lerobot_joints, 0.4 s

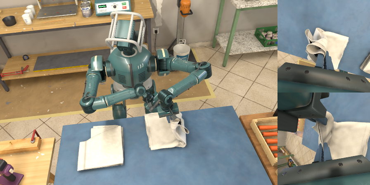R joints 91 9 -83 110 -113 60 -92, 376 171 198, 26 64 -72, 40 -75 -53, 3. L joints 114 38 -103 100 -75 97 60, 453 191 207, -1 16 -99, 1 -99 -16, 4. Torso joints 332. Base. Camera 1260 2 1289, -70 2 -72, 9 99 -6
{"right_j1.pos": 90.7, "right_j2.pos": 9.2, "right_j3.pos": -83.2, "right_j4.pos": 110.2, "right_j5.pos": -113.1, "right_j6.pos": 60.1, "right_j7.pos": -91.8, "right_grip.pos": 3, "left_j1.pos": 114.3, "left_j2.pos": 38.3, "left_j3.pos": -102.9, "left_j4.pos": 99.7, "left_j5.pos": -75.3, "left_j6.pos": 97.5, "left_j7.pos": 59.5, "left_grip.pos": 4, "t1.pos": 332.3, "forward.pos": 0.0, "left.pos": 0.0, "turn_left.pos": 0.0}

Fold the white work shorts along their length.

{"right_j1.pos": 93.6, "right_j2.pos": 5.6, "right_j3.pos": -82.8, "right_j4.pos": 110.2, "right_j5.pos": -112.8, "right_j6.pos": 70.4, "right_j7.pos": -75.3, "right_grip.pos": 0, "left_j1.pos": 113.8, "left_j2.pos": 33.2, "left_j3.pos": -103.8, "left_j4.pos": 98.6, "left_j5.pos": -76.1, "left_j6.pos": 98.6, "left_j7.pos": 62.8, "left_grip.pos": 0, "t1.pos": 332.3, "forward.pos": 0.0, "left.pos": 0.1, "turn_left.pos": 0.0}
